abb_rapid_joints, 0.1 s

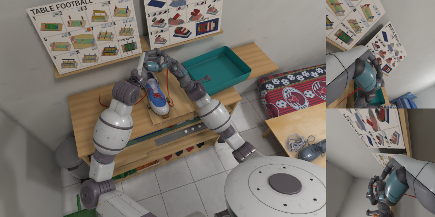R joints 67 12 -20 95 152 -29 15, 800 -11 1146, -25 57 78, 96 24 13, 7, tips 25 39 133, 27 77 135, 8 54 93. L joints 88 34 -29 110 70 -47 86, 790 4 1200, 0 -100 -8, -100 0 0, 0, tips 25 -50 133, 29 -65 135, 9 -56 79. Torso joints 315. Base. Camera 176 271 1826, 51 -20 -84, -37 -93 0
T_ROB_R: MoveAbsJ [67.4,12.2,-20.4,95.2,151.7,-28.7,14.8], vmax, fine, tool0;
T_ROB_R: g_MoveTo 6.8;
T_ROB_R: Set_thumb [24.5,38.6,133.0];
T_ROB_R: Set_index [26.6,77.3,135.1];
T_ROB_R: Set_middle [8.4,54.3,93.1];
T_ROB_L: MoveAbsJ [88.3,33.6,-28.7,110.1,70.2,-47.1,85.9], vmax, fine, tool0;
T_ROB_L: g_MoveTo 0.0;
T_ROB_L: Set_thumb [24.7,-50.1,133.2];
T_ROB_L: Set_index [28.6,-65.2,135.1];
T_ROB_L: Set_middle [8.9,-55.8,78.6];
Set_torso [314.7];
Set_base [0.0,0.0,0.0];

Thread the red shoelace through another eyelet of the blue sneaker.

T_ROB_R: MoveAbsJ [67.4,12.1,-20.5,95.3,151.6,-28.6,14.8], vmax, fine, tool0;
T_ROB_R: g_MoveTo 6.4;
T_ROB_R: Set_thumb [24.5,38.3,132.8];
T_ROB_R: Set_index [26.8,77.9,135.2];
T_ROB_R: Set_middle [8.4,53.5,92.7];
T_ROB_L: MoveAbsJ [88.2,33.8,-28.6,110.2,70.3,-47.1,85.8], vmax, fine, tool0;
T_ROB_L: g_MoveTo 0.1;
T_ROB_L: Set_thumb [25.2,-58.5,128.7];
T_ROB_L: Set_index [29.8,-57.3,130.7];
T_ROB_L: Set_middle [8.9,-55.1,79.2];
Set_base [0.0,-0.2,0.0];
